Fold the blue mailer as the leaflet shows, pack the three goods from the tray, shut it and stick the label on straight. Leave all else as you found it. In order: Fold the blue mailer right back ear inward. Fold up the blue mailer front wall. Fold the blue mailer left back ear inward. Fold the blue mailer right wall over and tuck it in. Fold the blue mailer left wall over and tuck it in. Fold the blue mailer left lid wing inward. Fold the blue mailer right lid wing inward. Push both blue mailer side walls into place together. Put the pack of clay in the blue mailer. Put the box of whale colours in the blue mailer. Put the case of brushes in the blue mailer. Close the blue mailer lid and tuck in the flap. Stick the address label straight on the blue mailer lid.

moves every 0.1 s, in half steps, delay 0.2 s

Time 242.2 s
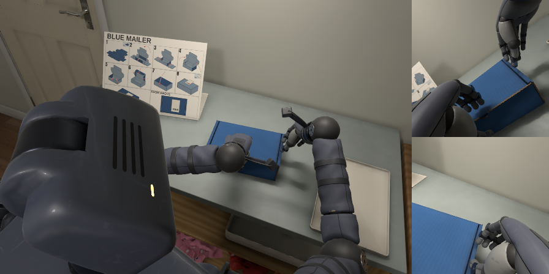C544 R568674423465593509535504594022t516533622i521568624m504571624r487575621l472576609e577659321 L531675411509595528472530409043t515483625i521425625m504425626r488424621l473422609e442659387

R500488500 L458494509t501493498i500506499m500504499
L490502502502500501500t500499500i500501500m500501500
Li500499500
hold
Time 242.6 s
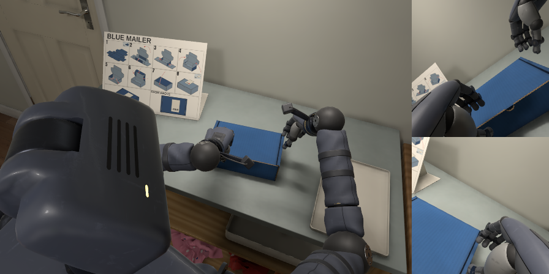C544 R568670422470595507523500597039t515519624i521574625m504574625r487575621l472576609e579657322 L520673413512593535472537411035t515478624i521429625m504427625r488425621l473423609e431660389

Lt500501500m500499500
L497500500
R500498500501492496500 L476498503506500500500
R502494501501480490500 L444496510513502498500
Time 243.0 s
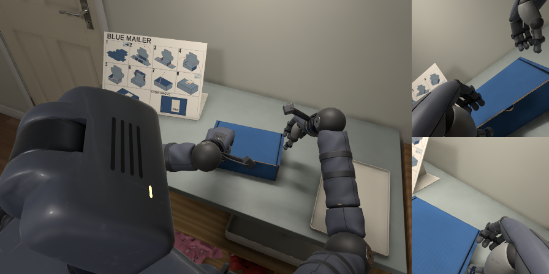C544 R569670422470595507523500597039t515519624i521574625m504574625r487575621l472576609e579657322 L520672413511593535472537411040t515480625i521426625m504426625r488425621l473423609e431660389

R500492503502472486500 L413494517517504496500
R497490503504468483500 L397494522520504496500e381494500
R500490500504466483500 L391494522521502494500e372486492
R501490498504464483500 L392494520521502494500e368480481
